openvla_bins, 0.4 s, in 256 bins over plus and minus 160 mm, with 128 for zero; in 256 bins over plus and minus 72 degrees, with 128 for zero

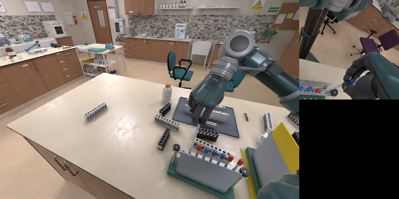R 174 63 390, 0 80 61, -71 43 -56, 2, tips 17 42 123, 21 56 122, 3 61 122, -10 40 66, -21 39 59. Base. Head -29 35. Camera 654, 0 -81 -58

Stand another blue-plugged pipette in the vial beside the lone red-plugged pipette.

128 133 132 128 128 128 0 128 128 128 128 128 128 128 128 128 128 128 128 128 128 128 128 128 128 128 128
